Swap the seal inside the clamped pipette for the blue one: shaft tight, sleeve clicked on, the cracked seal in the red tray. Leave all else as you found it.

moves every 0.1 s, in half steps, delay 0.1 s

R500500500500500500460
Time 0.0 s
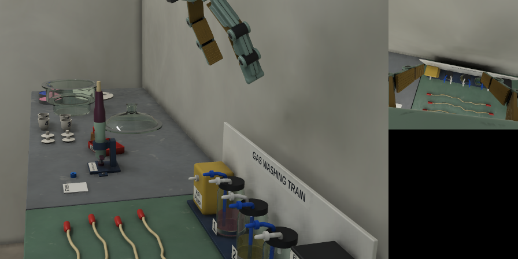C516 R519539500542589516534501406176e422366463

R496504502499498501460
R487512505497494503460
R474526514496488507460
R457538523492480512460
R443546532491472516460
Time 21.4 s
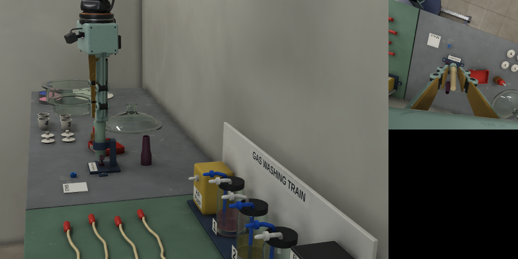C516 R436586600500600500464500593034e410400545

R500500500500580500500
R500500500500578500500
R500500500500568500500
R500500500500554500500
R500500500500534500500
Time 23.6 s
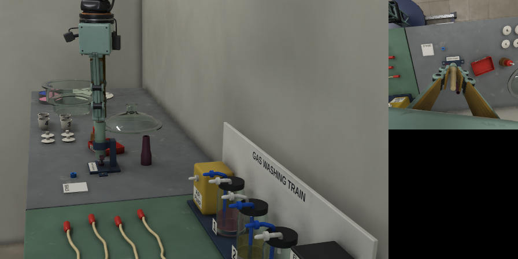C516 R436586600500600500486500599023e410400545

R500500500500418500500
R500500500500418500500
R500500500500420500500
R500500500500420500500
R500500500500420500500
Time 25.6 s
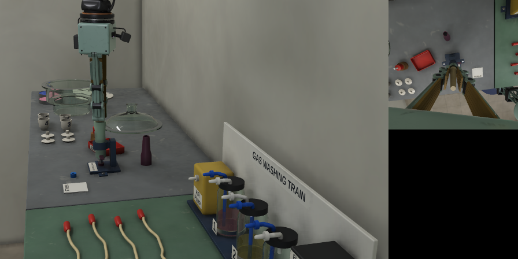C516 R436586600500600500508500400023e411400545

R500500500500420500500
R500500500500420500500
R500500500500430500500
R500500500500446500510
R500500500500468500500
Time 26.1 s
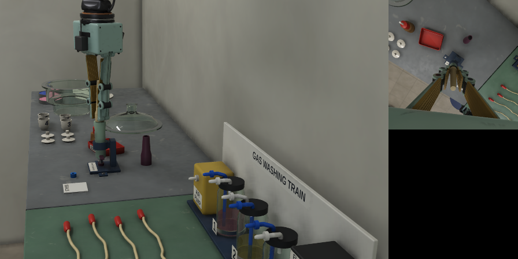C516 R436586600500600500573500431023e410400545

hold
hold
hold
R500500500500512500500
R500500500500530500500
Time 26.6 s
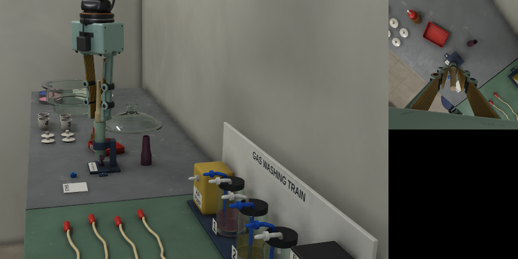C516 R436586600500600500582500442034e411400545

R500500500500552500500
R500500500500570500500
R500500500500578500500
R500500500500580500500
R500500500500580500500
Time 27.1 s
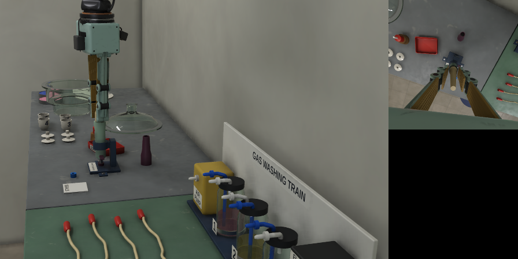C516 R436586600500600500536500407034e411400545

R500500500500580500500
R500500500500580500500
R500500500500580500500
R500500500500580500500
R500500500500578500500
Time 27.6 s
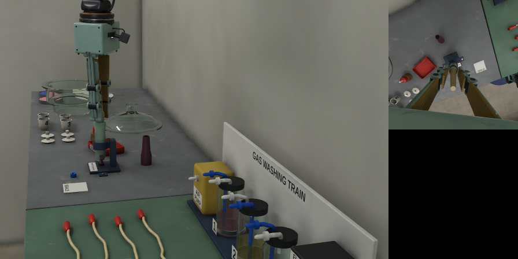C516 R436586600500600500468500405034e411400545

R500500500500578500500
R500500500500580500500
R500500500500580500500
R499500499500580500500
R499500499500580500500
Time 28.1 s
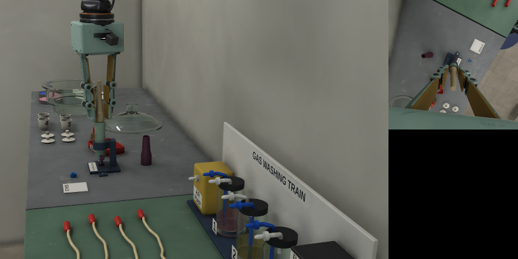C516 R436586600500600500408500460034e410400545

R500500500500580500500
R500500500499580501500
R500500500499578501500
R500500500500578500500
R500500500500580500500
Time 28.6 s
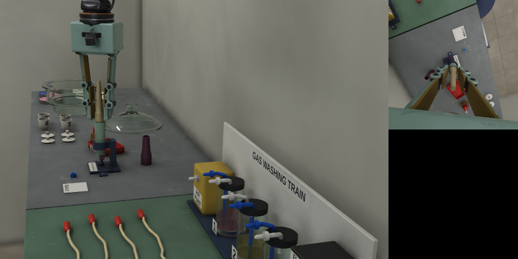C516 R436586600500600500404500527034e411400545

R500500500500580500500
R501500501500580500500
R500500500500580500500
R500500500500580500500
R500500500500580500500
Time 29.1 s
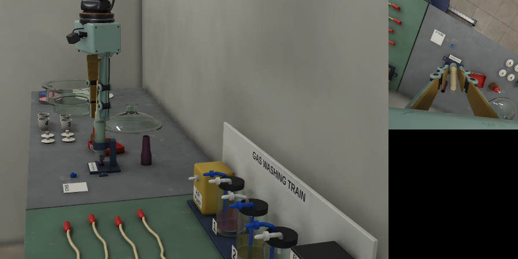C516 R436586600500600500449500586034e410400545

R500500500500580500500
R500500500500580500500
R500500500500578500500
R500500500500578500500
R500500500500580500500
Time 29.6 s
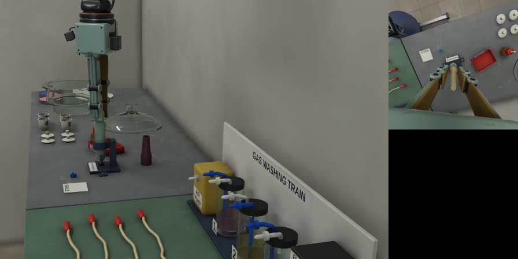C516 R436586600500600500522500598034e410400545

R500500500500580500500
R499500501500580500500
R500500500500580500500
R500500500500576500500
R500500500500562500500
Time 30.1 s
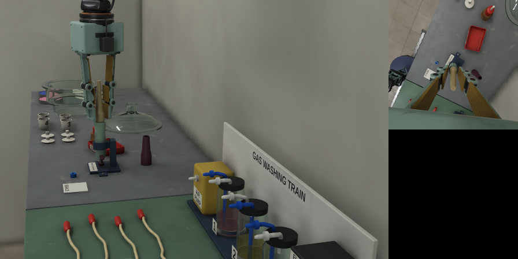C516 R436586600500600500583500556034e410400545

R500500500500544500500
R500500500500522500500
hold
hold
R500500500500500500466
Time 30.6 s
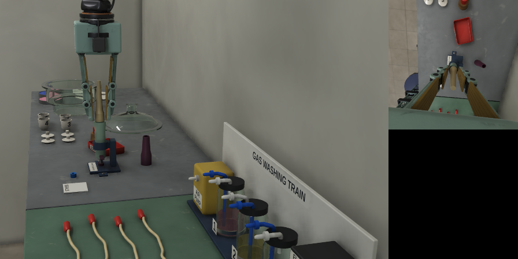C516 R436586600500600500597500524034e411400545

hold
hold
hold
hold
hold
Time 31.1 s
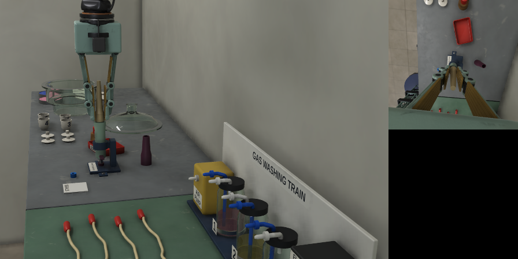C516 R436586600500600500597500523024e411400545

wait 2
R500500500500482500500
R500500500500460500500
R500500500500440500500
R500500500500426500500
R500500500500420500500
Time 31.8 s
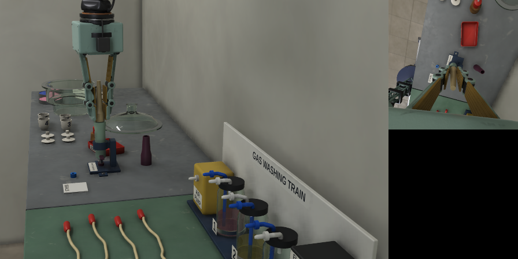C516 R436586600500600500587500549024e411400545

R500500500500418500500
R500500500500418500500
R500500500500418500500
R500500500500418500500
R500500500500418500500
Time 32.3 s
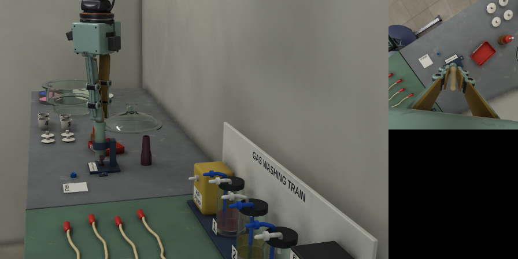C516 R436586600500600500528500596024e410400545

R500500500500418500500
R500500500500418500500
R500500500500418500500
R500500500500418500500
R500500500500418500500
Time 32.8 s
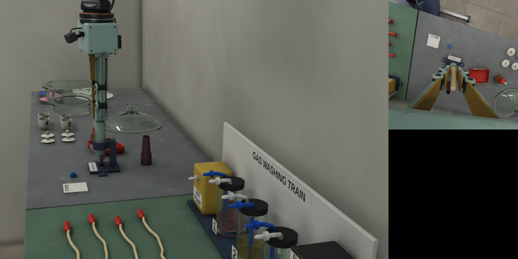C516 R436586600500600500452500588024e410400545

R500500500500418500500
R500500500500418500500
R500500500500418500500
R500500500500418500500
R500500500500418500500
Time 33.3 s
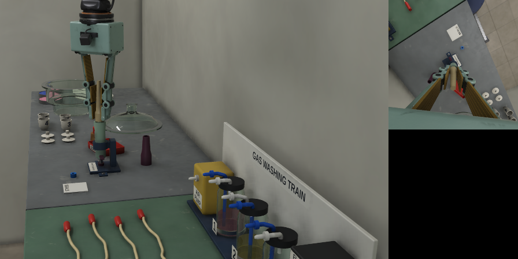C516 R436586600500600500402500521024e410400545

R500500500500418500500
R500500500500418500500
R500500500500418500500
R500500500500418500500
R500500500500418500500
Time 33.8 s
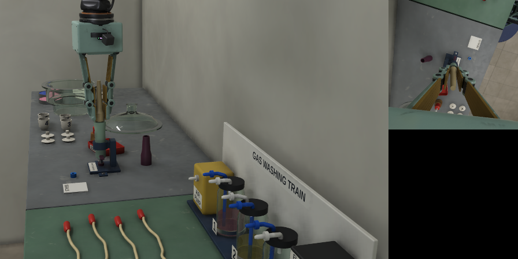C516 R436586600500600500412500453024e410400545

R500500500500418500500
R500500500500418500500
R500500500500418500500
R500500500500418500500
R500500500500418500500
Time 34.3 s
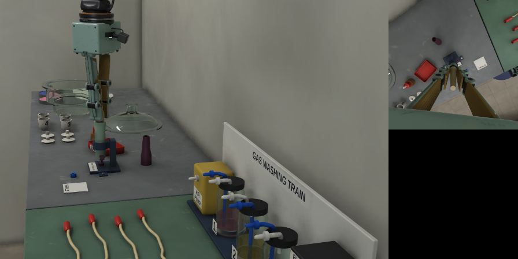C516 R436586600500600500479500402024e410400545

R500500500500418500500
R500500500500430500500
R500500500500446500510
R500500500500466500500
R500500500500486500500
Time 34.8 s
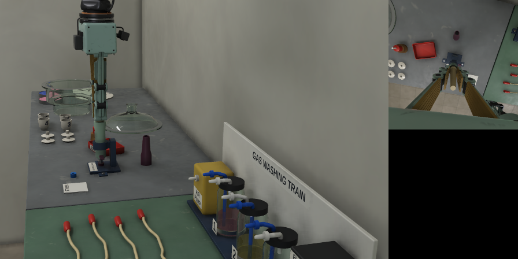C516 R436586600500600500538500407024e410400545

hold
hold
R500500500500512500500
R500500500500528500500
R500500500500548500500
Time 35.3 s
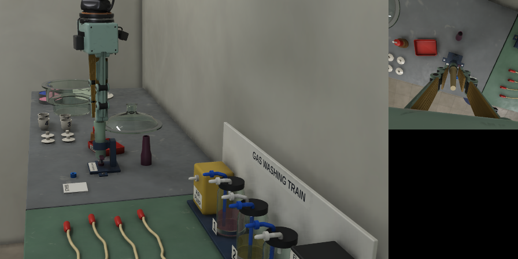C516 R436586600500600500541500409034e410400545

R500500500500566500500
R500500500500576500500
R500500500500580500500
R500500500500580500500
R500500500500578500500
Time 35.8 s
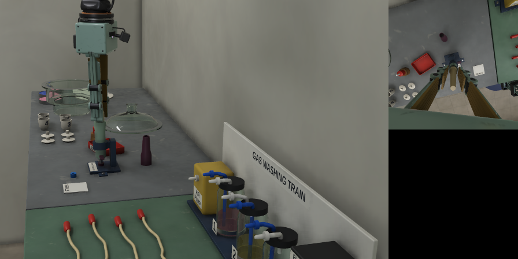C516 R436586600500600500481500402034e410400545

R500500500500578500500
R500500500500580500500
R500500500500580500500
R500500500500578500500
R500500500500578500500
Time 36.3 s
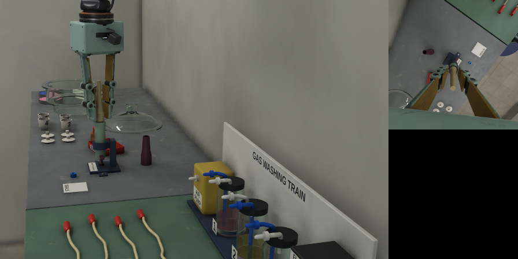C516 R436586600500600500419500442034e410400545

R500500500500578500500
R500500500500578500500
R500500500500580500500
R500500500500580500500
R500500500500578500500
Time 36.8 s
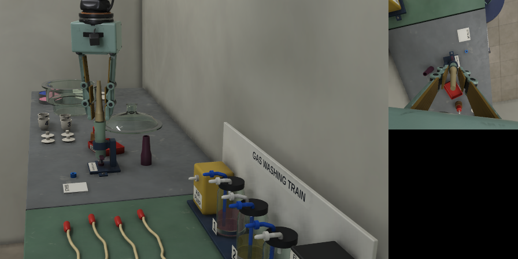C516 R436586600501600500401501513034e410400545

R500500500501578501500
R500500500501578501500
R500500500500578500500
R500500500500578500500
R500500500500580500500
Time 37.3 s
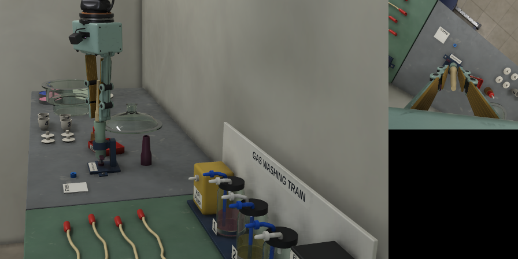C516 R436586600500600500436500577034e410400545

R500500500500580500500
R500500500500578500500
R500500500500578500500
R500500500500578500500
R500500500500578500500
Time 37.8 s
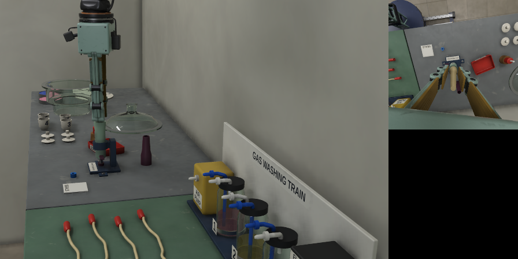C516 R436586600500600500506500600034e410400545

R500500500501578501500
R500500500501574501500
R500500500500558500500
R500500500500540500500
hold
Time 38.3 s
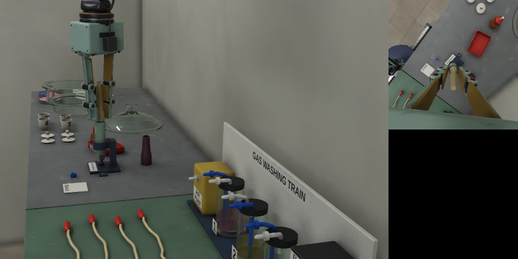C516 R436586600500600500568500574034e410400545

R500500500500504500500
R500500500500500500466
hold
hold
hold
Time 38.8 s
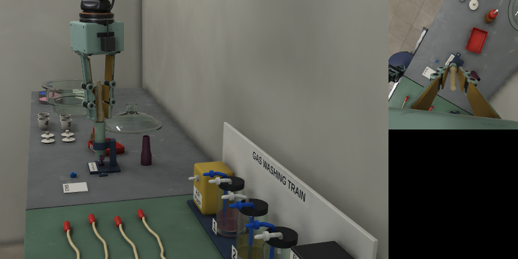C516 R436586600500600500574500567029e410400545

hold
hold
hold
hold
R500500500500482500500
R500500500500460500500
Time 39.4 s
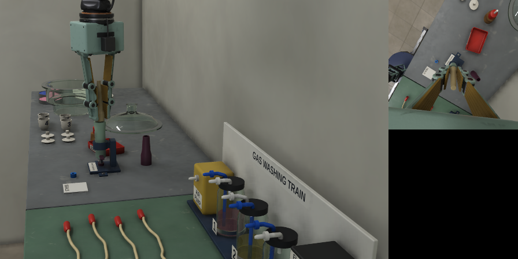C516 R436586600500600500573500569023e410400545

R500500500500440500500
R500500500500426500500
R500500500499420499500
R500500500499418499500
R500500500500418500500
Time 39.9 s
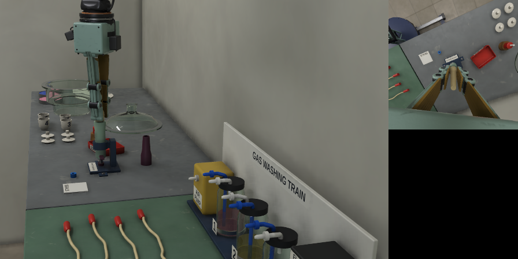C516 R436586600500600500517500599023e410400545

R500498500499418501500
R500498500500418500500
R500498500500418500500
R500498500500418500500
R500498500500418500500
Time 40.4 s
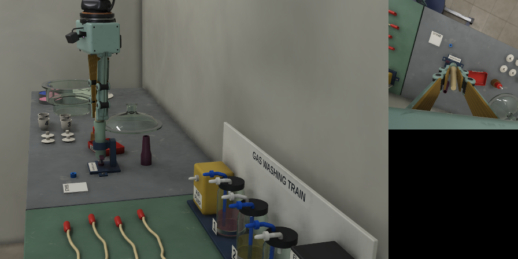C516 R436586600500600500443500582023e411400545

R500498500501418499500
R500498500500418500500
R500498500500418500500
R500498500500418497500
R500498500500418500500
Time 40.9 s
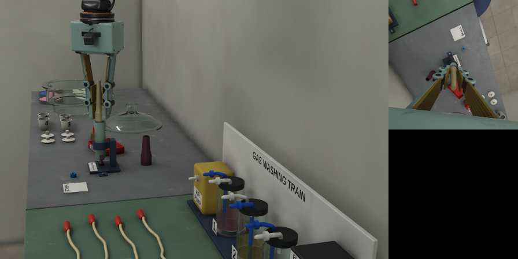C516 R436586600500600500402500518023e411400545

R500498500500418500500
R500498500501418499500
R500498500500418500500
R500496500500418500500
R500496500501418499500
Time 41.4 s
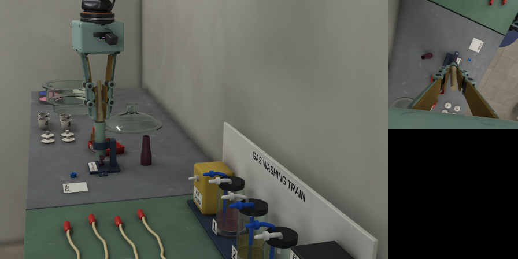C516 R436586600499600500418499443023e411400545

R500496500500418500500
R500496500500418500500
R500496500501418499500
R500496500501418499500
R500496500500418500500
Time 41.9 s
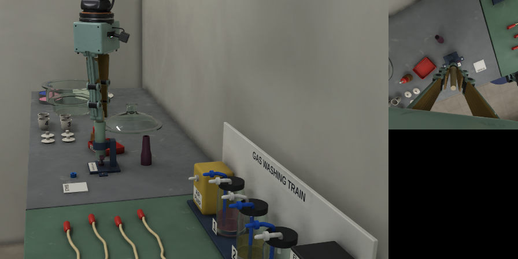C516 R436586600500600500481500402023e410400545

R500496500500418500500
R500496500500418500500
R500496500501418499500
R500496500500418500500
R500496500500428500500
